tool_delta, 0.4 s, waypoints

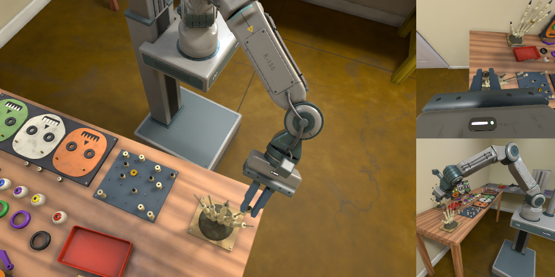R 111 623 164, -40 69 -60, -91 -20 38, 15. Base. Camera 871, 3 88 48, 100 -3 0

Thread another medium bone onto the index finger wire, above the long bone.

R462501537500500499485 B500500500
